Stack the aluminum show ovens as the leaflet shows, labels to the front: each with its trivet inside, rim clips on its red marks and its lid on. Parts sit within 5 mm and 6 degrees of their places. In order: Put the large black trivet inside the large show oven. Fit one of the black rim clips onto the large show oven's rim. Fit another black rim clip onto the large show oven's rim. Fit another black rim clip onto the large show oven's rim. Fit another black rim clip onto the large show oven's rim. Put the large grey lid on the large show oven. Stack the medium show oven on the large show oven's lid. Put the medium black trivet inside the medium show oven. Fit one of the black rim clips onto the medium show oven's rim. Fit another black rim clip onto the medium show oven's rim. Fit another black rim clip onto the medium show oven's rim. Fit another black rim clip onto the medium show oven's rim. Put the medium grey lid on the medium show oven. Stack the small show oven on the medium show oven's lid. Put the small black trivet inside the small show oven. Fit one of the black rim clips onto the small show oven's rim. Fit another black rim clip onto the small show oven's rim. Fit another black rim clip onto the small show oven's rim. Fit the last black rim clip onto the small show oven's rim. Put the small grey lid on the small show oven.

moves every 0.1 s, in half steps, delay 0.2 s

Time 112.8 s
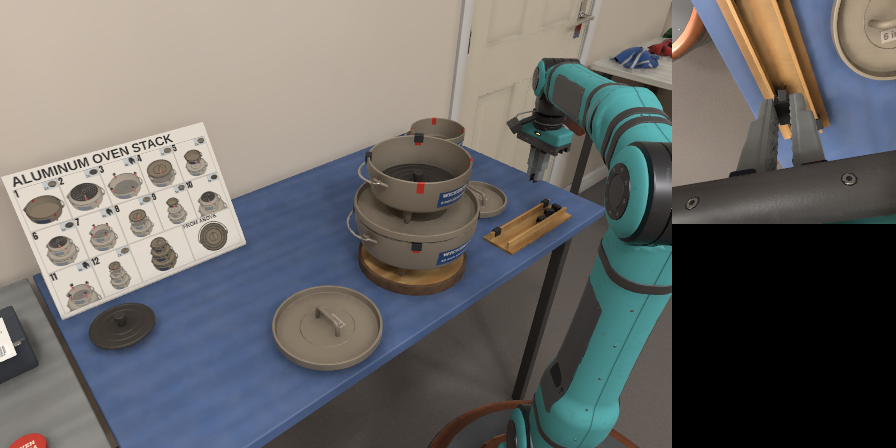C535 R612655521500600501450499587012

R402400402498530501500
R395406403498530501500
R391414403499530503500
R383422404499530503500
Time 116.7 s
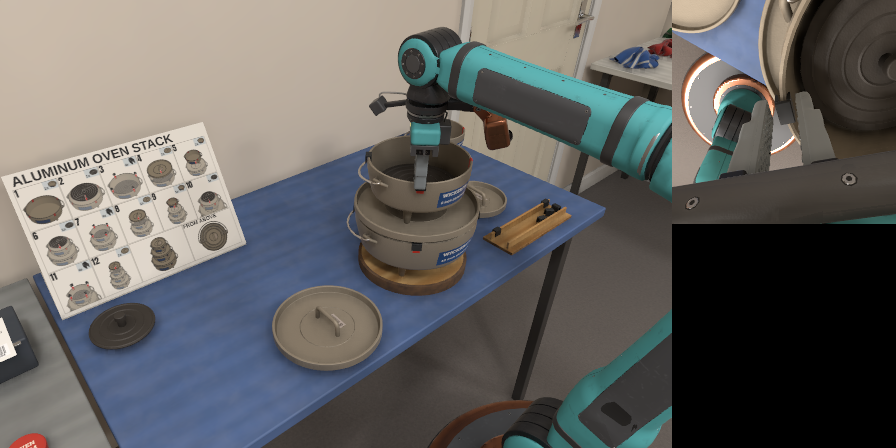C535 R537628466500600500510500599021

R606466538500452500500
R627480548502442499508
R633500556502434499500
R633512561502432499500
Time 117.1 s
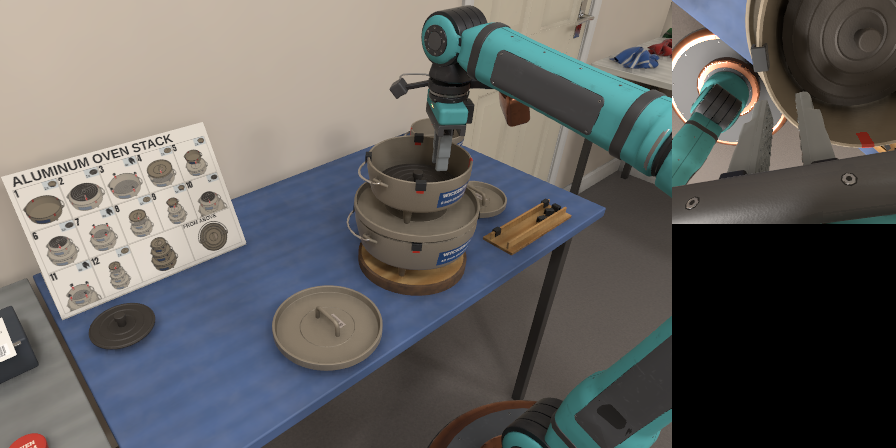C535 R549620471499600499491500600021

R633526565501428497500
R632540572501426497500
R631554578503422496500
R625566580502422499500
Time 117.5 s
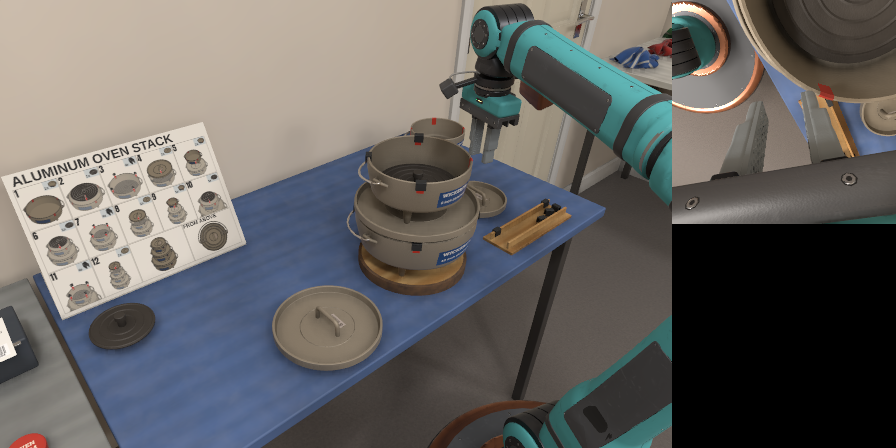C535 R570623481499600499453500588029

R621576580504422498500
R615584581502424499500
R607592580503424496500
R601600581501426497500
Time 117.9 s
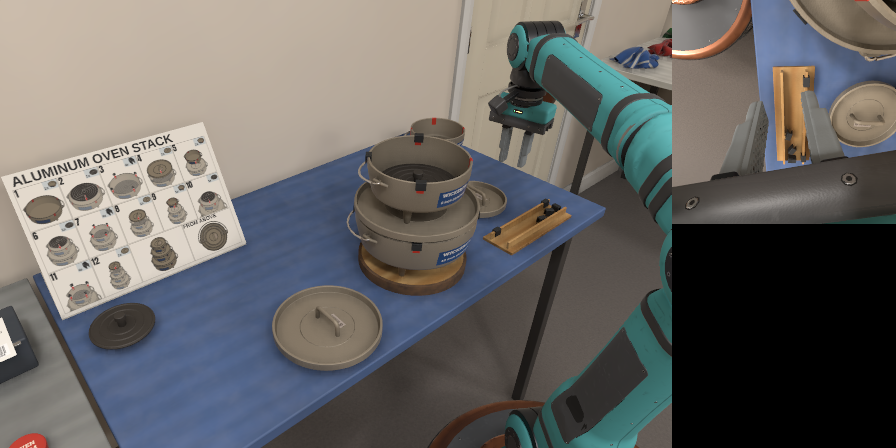C535 R590634495499600500419499558029

R594606580501426497500
R590610580502428499500
R585614580502428499500
R582616580502430499500
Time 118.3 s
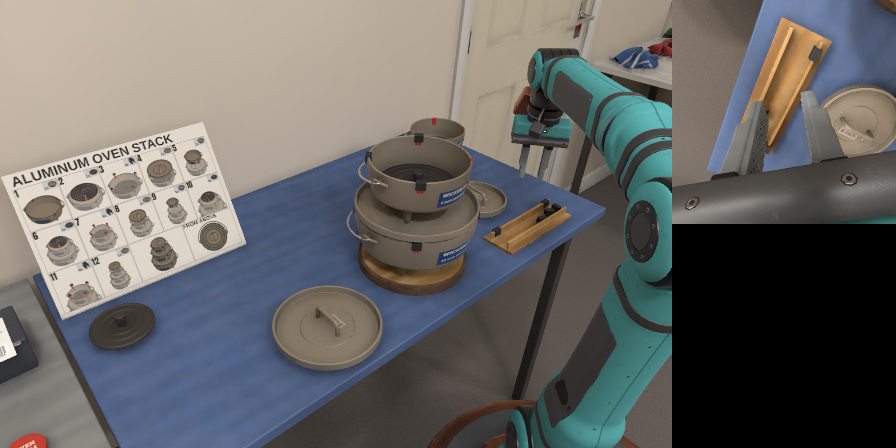C535 R607650509500600499402500519029

R574616577502434499500
R566610570502440499500
R549596554502452499500
R532574533502468499500
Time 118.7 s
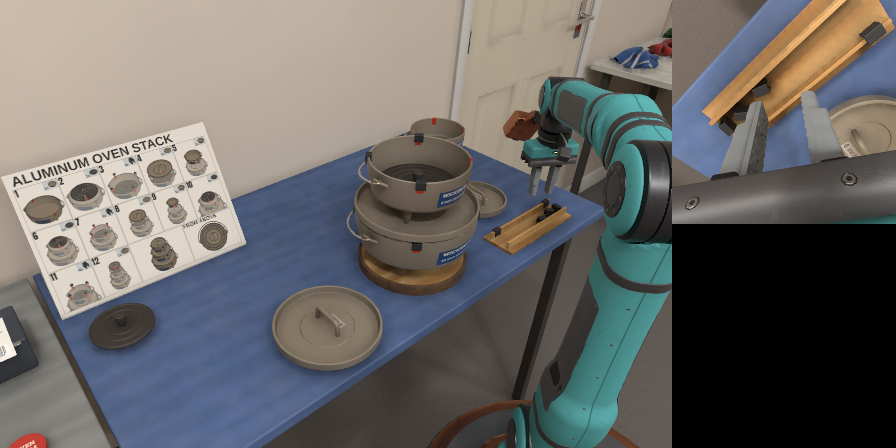C535 R620669522500600500402500480029

R514548515
R506524504
hold
R502500499500500500500
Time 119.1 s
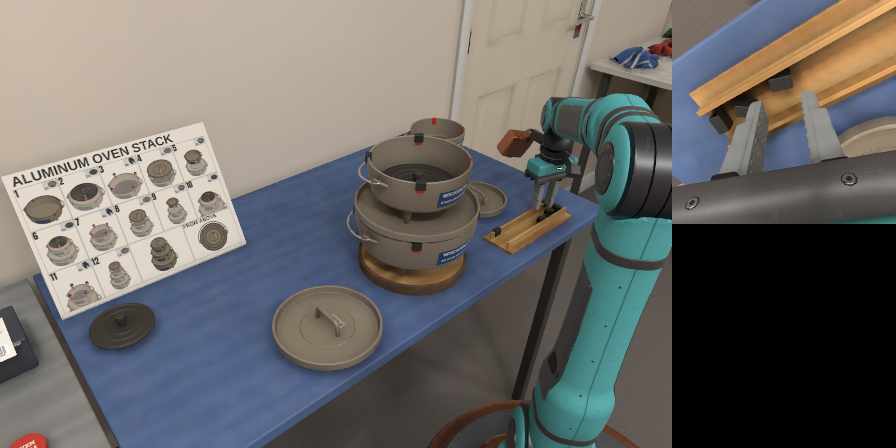C535 R625682528500600500407500462029

hold
hold
R501510497
R499522498
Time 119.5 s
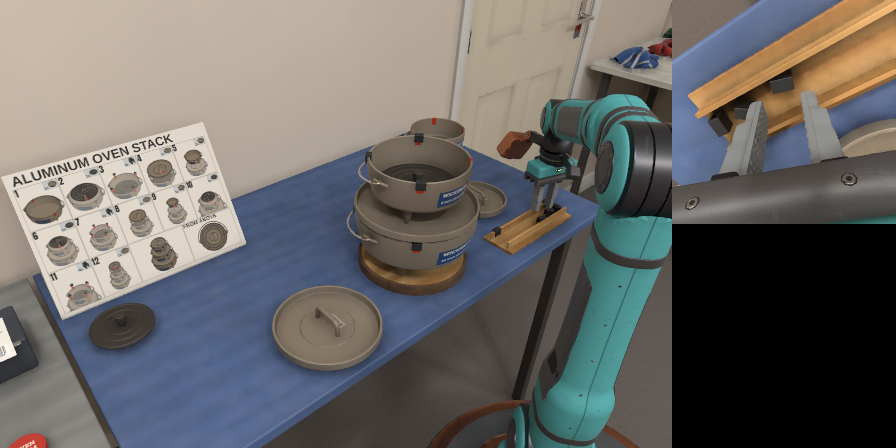C535 R625682529500600500407500462029

R499530498
R499528498
R501520497
R501514497
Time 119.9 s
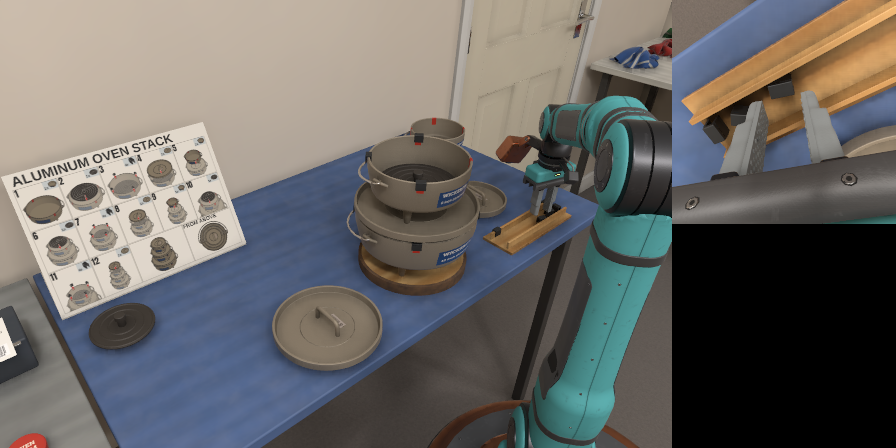C535 R625686529500600500407500462029

hold
hold
hold
R501498497500498500471
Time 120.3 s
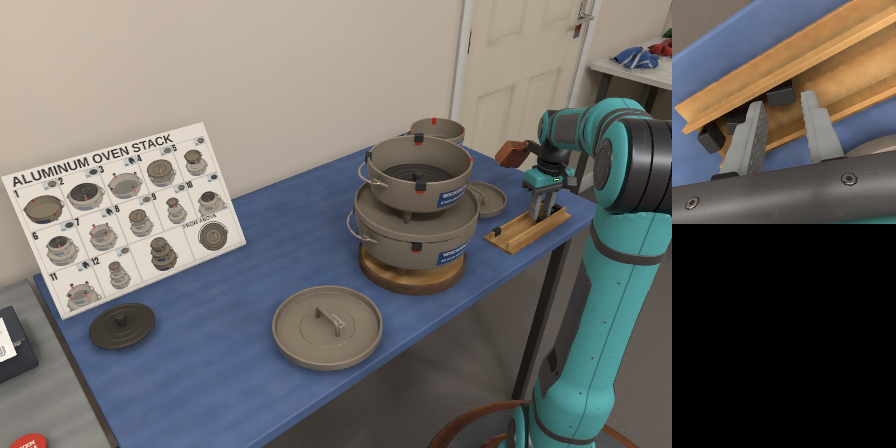C535 R625689529500600500407500462029

hold
hold
hold
hold
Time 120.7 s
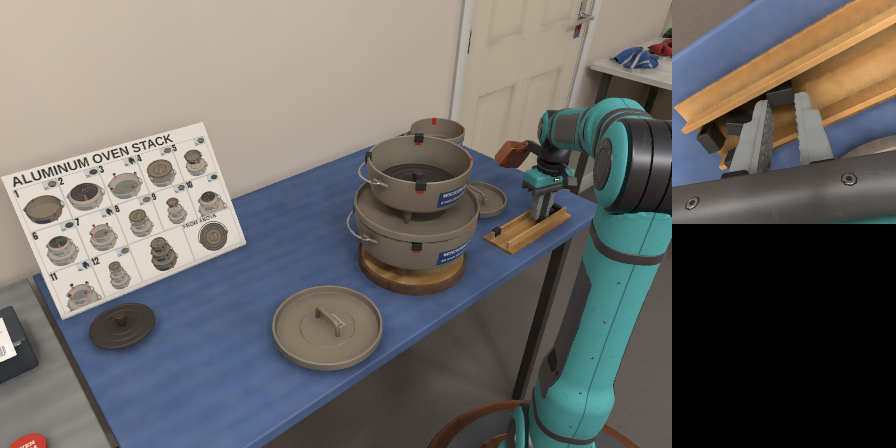C535 R625689529500600500408500461019

hold
R501482497
R498462496
R485434487502492499500
R466412477500482500500
R443396462500470500500
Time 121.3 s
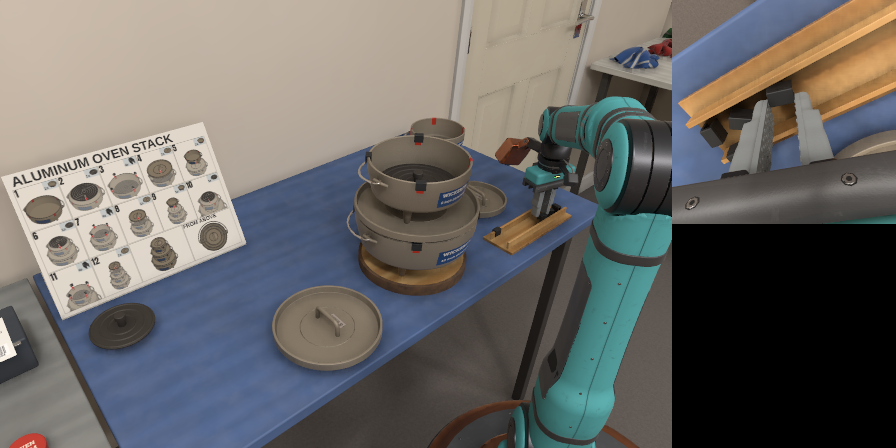C535 R625685529500600500408500461019

R426386450500462500500
R416386444500456500500
R410384440501452502500
R410386440499452503500
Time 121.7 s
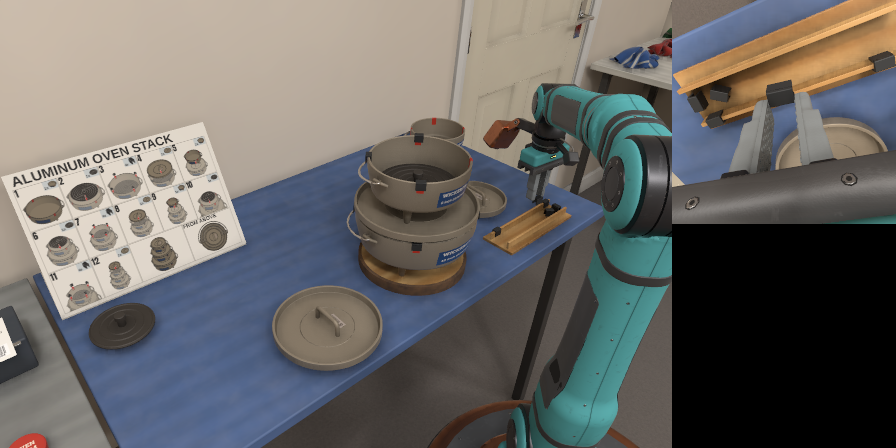C535 R617671524501600500414501449019

R409386438499452503500
R407388439498452501500
R407390439498452501500
R404390438498452501500
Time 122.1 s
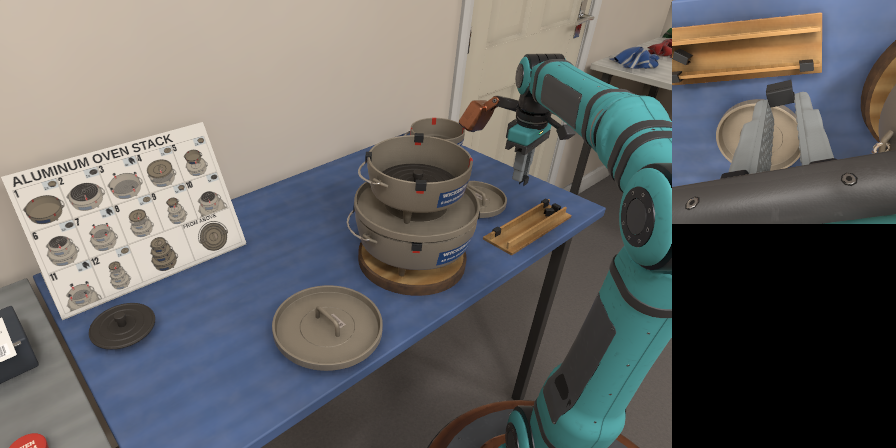C535 R600650513501600501434501425019

R403394437499452503500
R400396434499450503500
R400402434498450501500
R401418436498452501500
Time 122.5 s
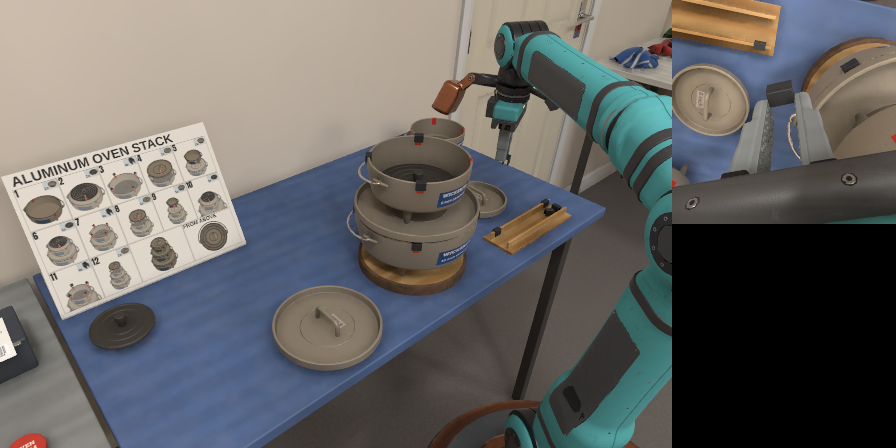C535 R584632502501600501458501409019

R407438439498458501500
R428474454499470503500
R453502470499482503500
R479516486
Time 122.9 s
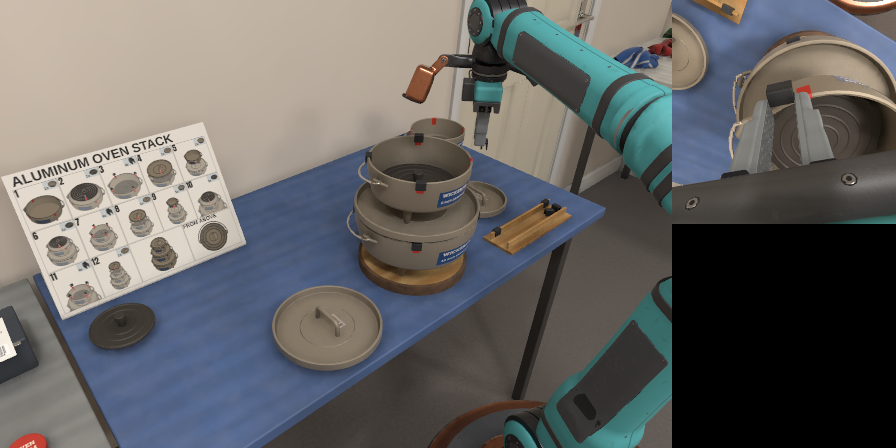C535 R568619492501600501483501401019

R493512495498496501500
hold
hold
hold
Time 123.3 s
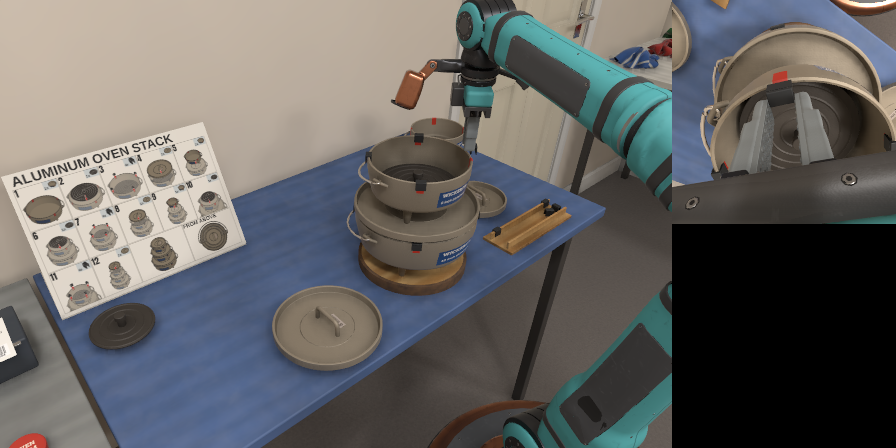C535 R564621489500600500489500401019

R502512499
R502524499
R502534499
R502530499
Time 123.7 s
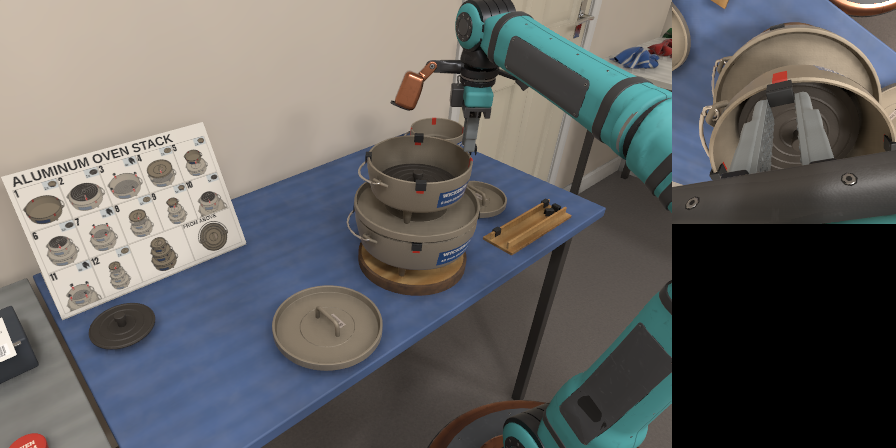C535 R564622489500600500489500401019

R502522499
R503514496
R502508499
R502502499500502500510
